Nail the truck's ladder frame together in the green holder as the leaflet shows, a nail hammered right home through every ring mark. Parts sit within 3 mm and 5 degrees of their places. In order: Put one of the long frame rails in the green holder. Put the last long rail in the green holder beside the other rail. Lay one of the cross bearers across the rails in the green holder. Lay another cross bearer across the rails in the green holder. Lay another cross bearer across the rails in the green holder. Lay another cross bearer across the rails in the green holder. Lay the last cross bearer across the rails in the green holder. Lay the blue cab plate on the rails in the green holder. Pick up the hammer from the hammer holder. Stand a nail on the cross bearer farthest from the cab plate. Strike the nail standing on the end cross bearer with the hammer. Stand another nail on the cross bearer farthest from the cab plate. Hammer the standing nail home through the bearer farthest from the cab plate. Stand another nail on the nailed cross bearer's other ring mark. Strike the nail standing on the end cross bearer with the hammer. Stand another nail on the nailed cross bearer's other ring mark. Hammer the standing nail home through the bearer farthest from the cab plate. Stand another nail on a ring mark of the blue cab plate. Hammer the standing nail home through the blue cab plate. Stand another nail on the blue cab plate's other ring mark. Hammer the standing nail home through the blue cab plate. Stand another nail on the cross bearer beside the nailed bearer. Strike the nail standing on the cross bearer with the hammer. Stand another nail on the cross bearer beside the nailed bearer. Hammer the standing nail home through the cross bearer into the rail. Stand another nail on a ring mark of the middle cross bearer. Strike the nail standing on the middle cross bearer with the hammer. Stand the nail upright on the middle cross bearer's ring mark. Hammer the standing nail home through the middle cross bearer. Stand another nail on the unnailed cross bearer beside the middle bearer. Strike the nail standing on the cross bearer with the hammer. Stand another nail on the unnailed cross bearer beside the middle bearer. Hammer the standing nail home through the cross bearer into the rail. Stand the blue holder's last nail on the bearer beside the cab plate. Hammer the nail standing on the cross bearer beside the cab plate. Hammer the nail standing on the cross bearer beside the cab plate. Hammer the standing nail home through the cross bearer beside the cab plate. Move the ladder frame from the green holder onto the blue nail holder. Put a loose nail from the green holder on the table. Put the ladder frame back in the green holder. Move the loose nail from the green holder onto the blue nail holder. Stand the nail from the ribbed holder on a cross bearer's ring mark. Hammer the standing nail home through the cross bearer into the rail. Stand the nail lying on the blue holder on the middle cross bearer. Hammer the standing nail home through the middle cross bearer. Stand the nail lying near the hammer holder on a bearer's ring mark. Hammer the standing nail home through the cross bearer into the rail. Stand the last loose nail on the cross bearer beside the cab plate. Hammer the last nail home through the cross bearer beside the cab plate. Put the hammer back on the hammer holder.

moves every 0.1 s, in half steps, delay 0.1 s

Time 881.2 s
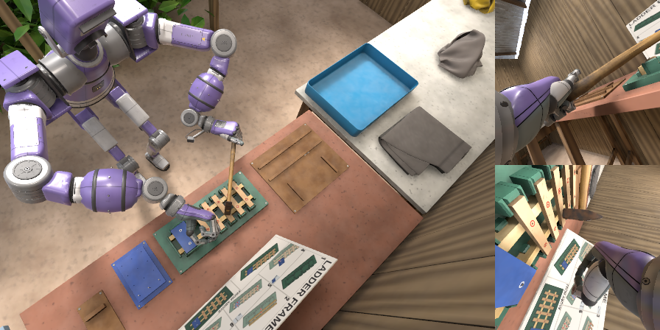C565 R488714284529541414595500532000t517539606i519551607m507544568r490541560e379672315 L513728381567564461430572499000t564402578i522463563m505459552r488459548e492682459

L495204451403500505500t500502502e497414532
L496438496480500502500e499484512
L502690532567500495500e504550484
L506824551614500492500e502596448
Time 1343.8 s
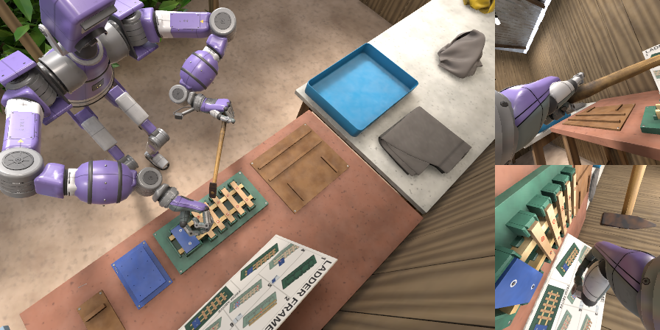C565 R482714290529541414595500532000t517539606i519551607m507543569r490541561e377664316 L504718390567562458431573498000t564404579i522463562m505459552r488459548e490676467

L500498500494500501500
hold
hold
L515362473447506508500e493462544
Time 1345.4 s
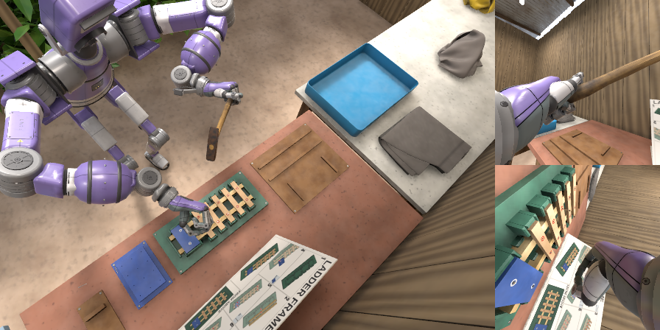C565 R482714290529541414595500532000t517539606i519551607m507543569r490541561e377664316 L507699385562552441428568485000t563402578i522462561m505459552r488459548e489673474

L506794551604502483500e509590420
L496554514519500496500e502518486
L492328479446498512500e496440558
L496200449408500516500e489406561
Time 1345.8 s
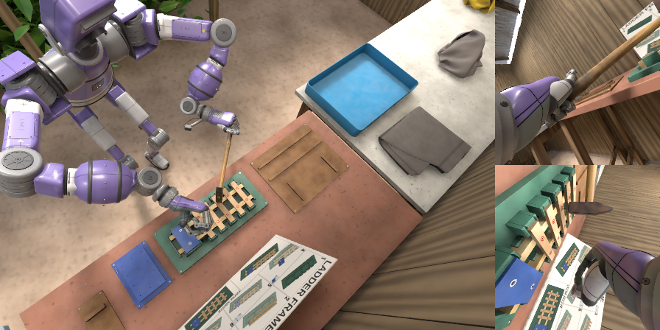C565 R482714290529541414595500532000t517539606i519551607m507543569r490541561e377664316 L509732392565566462432573509000t561399574i522462562m505459552r488460548e490678472

L490204449404502512500t500502503e488416537
Re502500500 L494440495482500502500e497484510
L506694535570500490500t502502502e508552483
L512822554612500484500e512590441
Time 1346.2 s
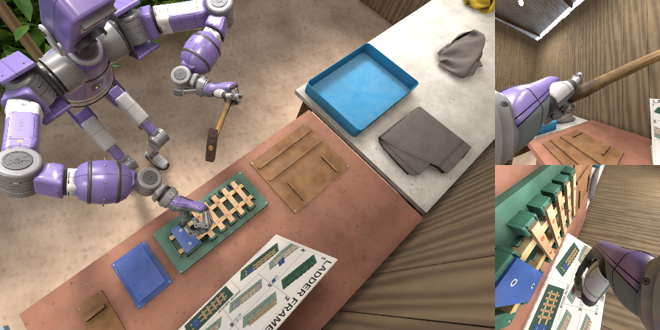C565 R482714290529541413595500532000t517539606i519551607m507543569r490541561e377664316 L508699385562553442429569486000t562402578i522463562m505459552r488459547e489673474

L506792551602500485500e509590418
L496558514518500498500e502518484
L494354483455500511500e494452552
L497334474457500507500e495440546
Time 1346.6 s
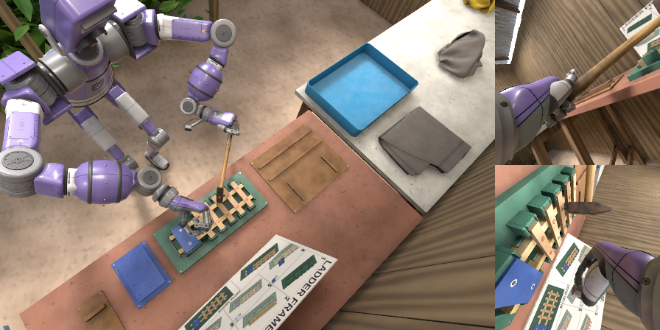C565 R482714290529541414595500532000t517539606i519551607m507543569r490541561e377664316 L509732392565566462432573510000t562400575i522461562m505459552r488460547e490679472

L495424487t499501502
L500490502500500500500t501502502
hold
L500496502
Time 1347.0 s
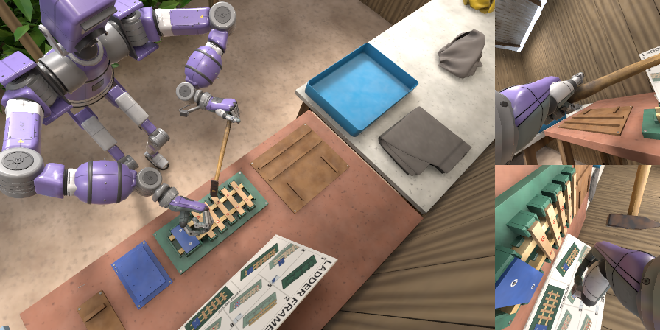C565 R482714290529541414595500532000t517539606i519551607m507543569r490541561e377664316 L508717389564562454431572502000t564403579i522463562m505459552r488459547e490675473

L498474496488500503500
L497362474447500508500e494466515
L494282461416500513500e490444515
L495444493475500503500e499486506
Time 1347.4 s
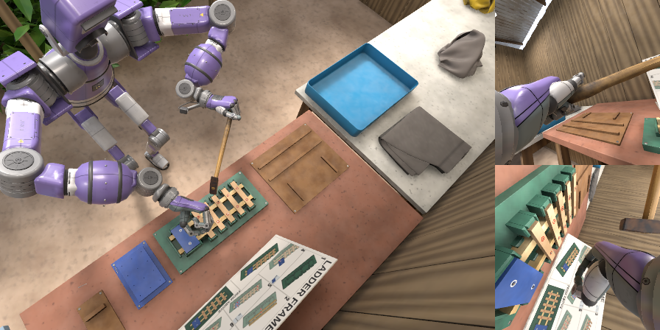C565 R482714290529541414595500532000t517539606i519551607m507543569r490541561e377664316 L508697384562551441429569485000t564404579i522463562m505459552r488459547e489668475

L504700537565500493500e508556483
L514826552610500486500e513594439
L507792549600500485500e507592414
L494560513520500498500e502520484
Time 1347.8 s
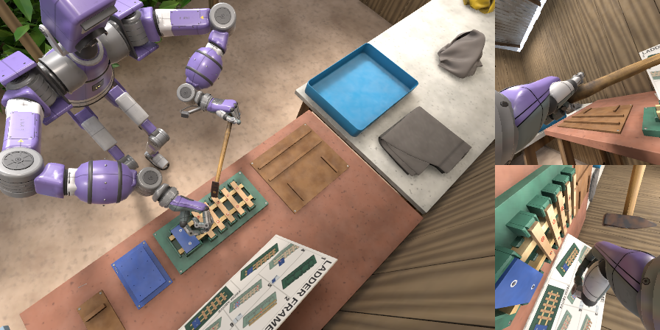C565 R482714290529541414595500532000t517539606i519551607m507543569r490541561e377664316 L510735391566567466433573515000t561399574i522462562m505460553r488461549e491683465

L492328479446500512500e495442562
L493200451408500514500e489408561
Ri500499499e500498500 L490204449404500512500t499501502e488416533
Re500500500 L494446495484500502500e497484510
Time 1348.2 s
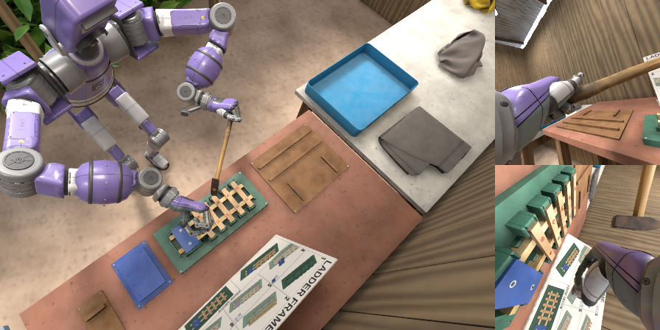C565 R482714290529541414595500532000t517539606i519551607m507543569r490541561e377664316 L508698384562550440429568483000t563403578i522463561m505459552r488459548e489669475

L506688533567500491500t501502501e508546483
L512828556614500486500e512592443
L506796551602502483500t502502502e507594418
L496560514521502496500e502518486
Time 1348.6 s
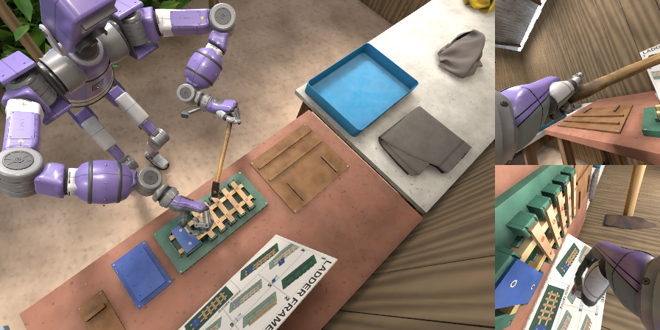C565 R482714290529541414595500532000t517539606i519551607m507543569r490541561e377664316 L509735391566567467433573515000t560399574i522462562m505459553r488460549e491684465

L492328479446500512500e495440560
L494200449408500516500e489408561
Re498500500 L492202449402500513500t499501502e488416535
Re502500500 L495434493482500502500e497482510
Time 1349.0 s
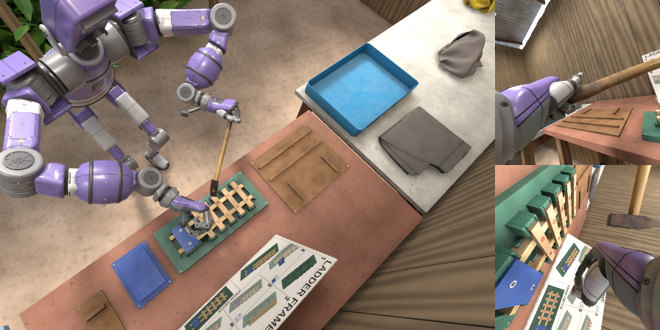C565 R482714290529541414595500532000t517539606i519551607m507543569r490541561e377664316 L508698384562550440428568483000t564403579i522463561m505459552r488459548e489669475

L506696535570500490500t501501501e507552477
L512822554610500484500e513588439
L506794551602500485500e507592416
L497550512518500498500e501516488
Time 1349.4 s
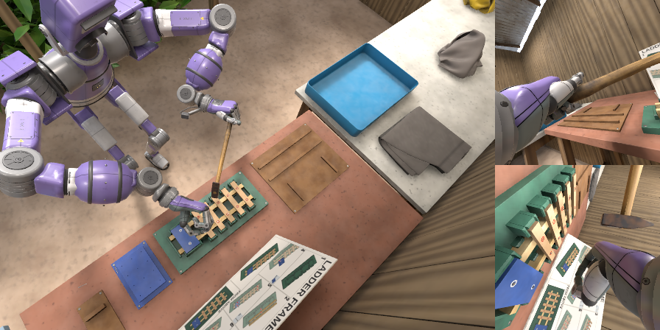C565 R482714290529541414595500532000t517539606i519551607m507543569r490541561e377664316 L509736391566567467433573515000t561399574i522462562m505460553r488461549e491684465

L492326479446500512500e495442562
L494200449408500514500e491404563
L490200449402502511500t499502502e486416533
Ri500498500 L495432493480500502500e496482514
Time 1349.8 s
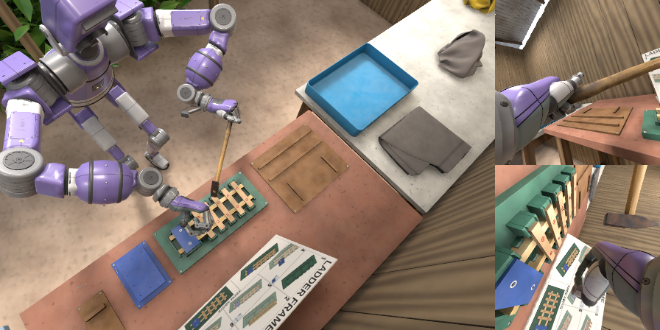C565 R482714290529541414595500532000t517539606i519551607m507543569r490541561e377664316 L508699384562551440429568484000t563403578i522463561m505459552r488459548e489669475

L506692535567500491500t502502502e508550483
L514828554614500484500e512592441
L507790549602502483500e507592418
L496556514518500498500t500501501e502516486
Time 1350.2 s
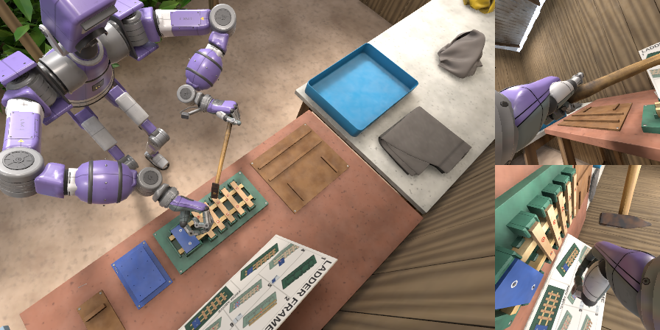C565 R482714290529541414595500532000t517539606i519551608m507543568r490541561e377664316 L510736391566567467434573516000t561399574i522462562m505460553r488461549e491684465

L492330481446498512500e496438556
L495202453408498516500e491406565
L491210451406500514500t499501502e488420535
L495440493482500502500e497482508
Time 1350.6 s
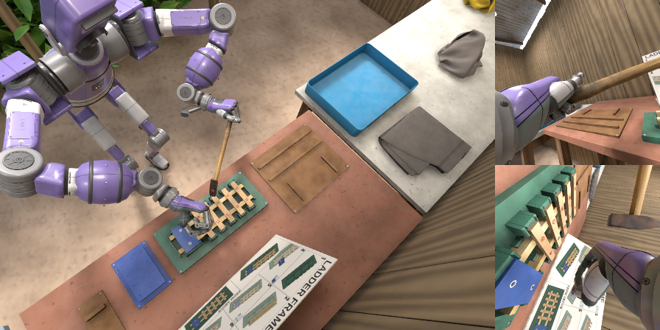C565 R482714290529541414595500532000t517539606i519551608m507543568r490541561e377664316 L508699384562551440428568484000t563403579i522463561m505459552r488459548e489670475

L506694533568500489500t501502501e508548479
L512822554612500484500e512592441
L506792551602500483500e507594418
L496554514518500498500e502516486
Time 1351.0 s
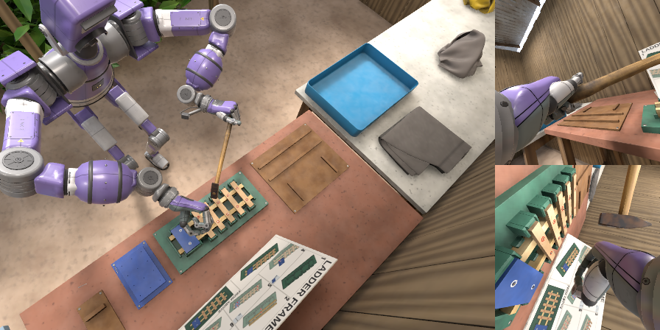C565 R482714290529541414595500532000t517539606i519551608m507543568r490541561e377664316 L509736391566567467434573516000t559398573i522462562m505460553r488460550e491684465

L494328479446500512500e496438558
L494198449408500514500e491402563
L490200449404500514500t500501503e488418537
L495434493481500504500t500500501e495484510
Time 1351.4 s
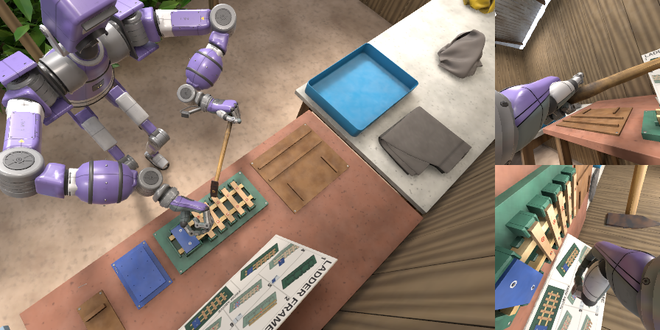C565 R482714290529541414595500532000t517539606i519551608m507543568r490541561e377664316 L508699384562551440429568484000t563403578i522463561m505459552r488459548e489670475

L506690533568500489500t501501502e508550481
L512826554612500484500e513590439
L506790551602500485500e505592414
L496558516520500498500e501518488
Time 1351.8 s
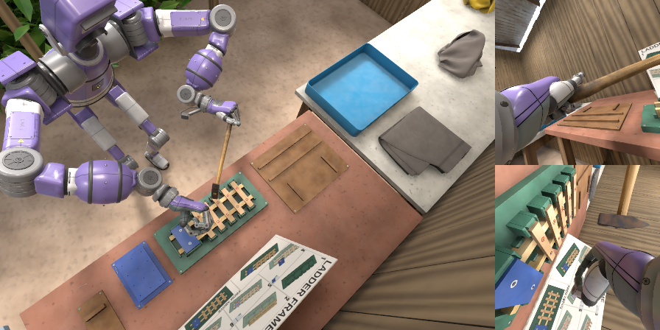C565 R482714290529541414595500532000t517539606i519551608m507543568r490541561e377664316 L509736391566567467433573515000t562399574i522462562m505459553r488460549e491684465

L494352485455500511500e496448556
L497334475457500507500e495440546
L495426487484502500500t500502502e496472514
Lt501502502
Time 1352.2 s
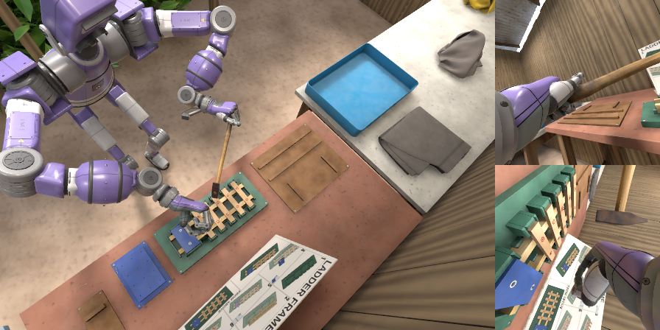C565 R482714290529541414595500532000t517539606i519551608m507543568r490541561e377664316 L508719389563562453431572501000t563403578i522463562m505459552r488459547e490676473

L502494498498500500500
hold
L498496502
L498476498488500503500
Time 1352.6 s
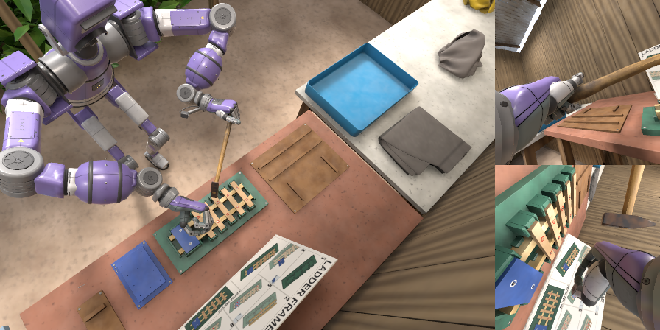C565 R482714290529541414595500532000t517539606i519551608m507543568r490541561e377664316 L508719389564562454431572502000t563403579i522463562m505459552r488459547e490676472

L497362475445500510500e494468519
L494280461416500513500t501501501e492448521
L497448494477500504500e497492508
L504698535565500491500e508550479
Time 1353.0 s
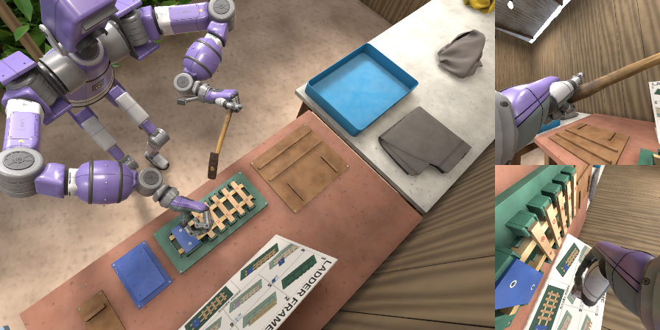C565 R482714290529541414595500532000t517539606i519551608m507543568r490541561e377664316 L507689383561545435428566478000t563403578i522463561m505459552r488459548e489670475

L512826554610500486500e511590435
L507784549598500485500e505592414
L496554514518500498500e501518488
L492326479446500512500e495440560
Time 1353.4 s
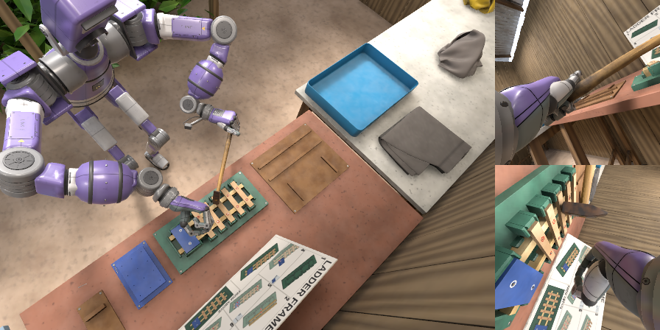C565 R482714290529541414595500532000t517539606i519551608m507543568r490541561e377664316 L509744393567568469434573518000t555393568i523461563m506461555r489465552e491684466

L494196449408500516500e491404567
L490204449404500514500t500502502e488420535
L494442495482500502500e497482510
L506690533568500489500t501502501e508548481
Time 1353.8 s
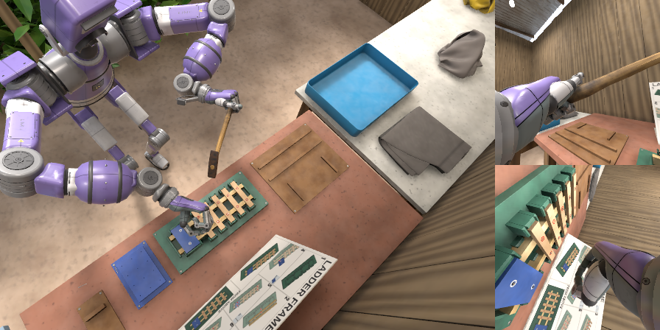C565 R482714290529541413595500532000t517539606i519551608m507543568r490541561e377664316 L507690383561545435428565477000t562402578i522463561m505459552r488459548e489670475

L512826554612500484500e513592439
Rt500503499i500498499 L506792551602502485500e505592416
L496554514518500498500e501518488
Rt500502499 L494326479446498512500e496440558
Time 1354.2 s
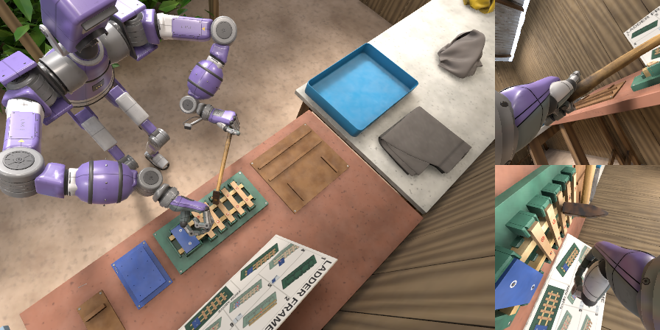C565 R482714290529541413595500532000t517539606i519551608m507543568r490541561e377664316 L509744393566568469434573518000t553393567i523460563m506461555r489465553e491684467

L496198449408500514500t508509510e491404565
L490206449406502512500t500501502e488418537
L494438495482500502500e497484512
L506688535566500489500t501501501e506550479
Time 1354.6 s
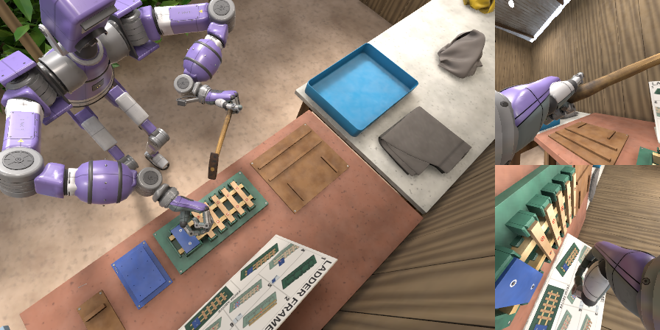C565 R482714290529541413595500532000t517539606i519551608m507543568r490541561e377664316 L507690383561545435428565477000t563402578i522463561m505459552r488459548e489670475

L512826554612500484500e513588439
L507782549600500485500e505590416
L496552514518500498500e500518484
L492328479446500512500e496440558
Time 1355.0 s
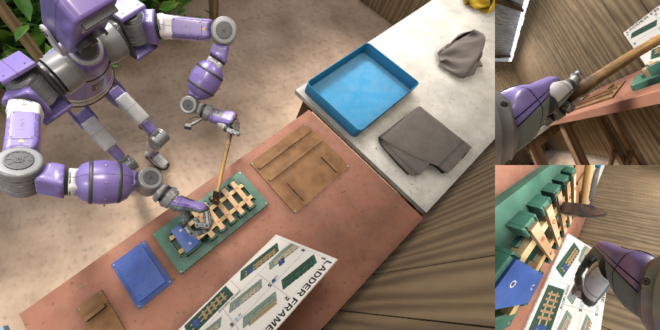C565 R482714290529541413595500532000t517539606i519551608m507543568r490541561e377664316 L509744393566568469434573518000t554393567i523460563m506461555r489465552e491684466

L494200449408500514500e491406563
L491206451404500512500t499501502e488416537
L496436496479500504500t499501501e495482511
L504692535567500491500t502502502e507550477
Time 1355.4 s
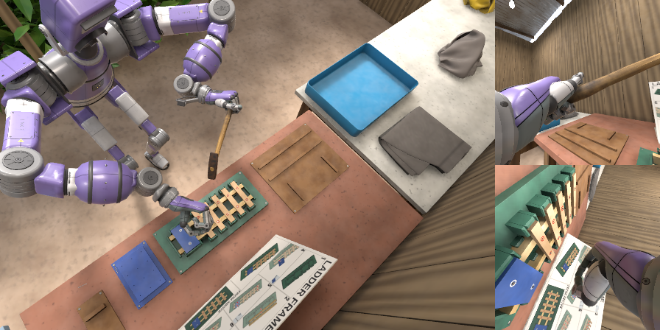C565 R482714290529541414595500532000t517539606i519551608m507543568r490541561e377664316 L507690383561544435428566477000t562402578i522463561m505459552r488459548e489670475

Ri501499499 L512822554612500484500e511592437
L507790549602502485500e505594416
L497550512518500498500t500501501e502514486
L494330479448498512500e496444558
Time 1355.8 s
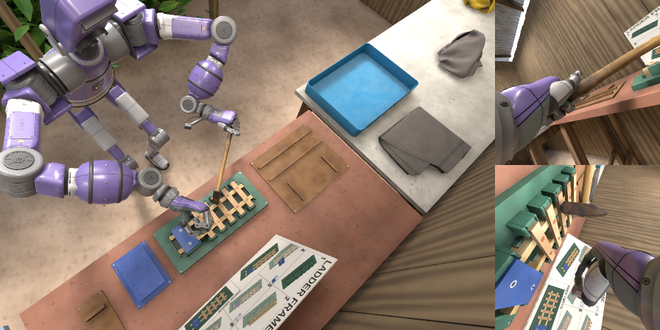C565 R482714290529541413595500532000t517539606i520551608m507543568r490541561e377664316 L509744392566568468434573519000t556394567i523461563m506461555r489464553e491684466

L495198453408498516500e491402567
L491208451404500512500t499501502e488420533
L495440493482500502500e497484510
Ri500498499 L506692535568500489500t501502501e506552479
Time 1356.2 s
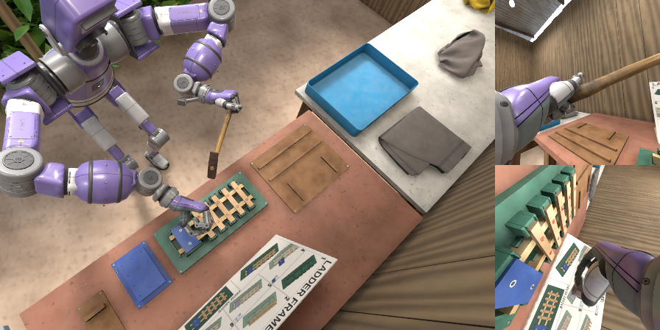C565 R482714290529541414595500532000t517539606i520551607m507543568r490541561e377664316 L507690383561545435428565477000t563402578i522463561m505459552r488459548e489670475

L512824556612500484500e511590437
L507784549600502485500t502502502e505588416
L496562514520500498500e502520484
L494326479446498512500e497438562
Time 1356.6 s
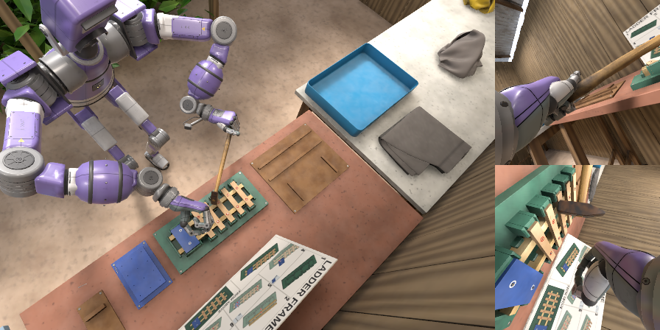C565 R482714290529541413595500532000t517539606i520551607m507543568r490541561e377664316 L509744392566568468434573519000t555393567i523461563m506461555r489464553e491684466

L497200455408498514500e491402565
L491204451404500512500t499501502e488416537
Re500500500 L493432493477500504500e496484514
L504692533567500491500t501501501e508554481
